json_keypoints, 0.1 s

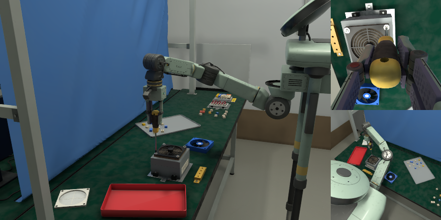R 717 322 264, 1 0 -100, 100 -9 1, 30. Base. Camera 257 1463 712, 32 -89 -31, -94 -33 -2
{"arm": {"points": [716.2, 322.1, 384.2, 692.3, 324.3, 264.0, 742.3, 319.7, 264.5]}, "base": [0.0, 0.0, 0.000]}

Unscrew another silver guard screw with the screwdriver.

{"arm": {"points": [718.0, 320.8, 383.2, 698.9, 312.8, 263.2, 736.9, 329.1, 263.2]}, "base": [0.2, -0.1, 0.000]}
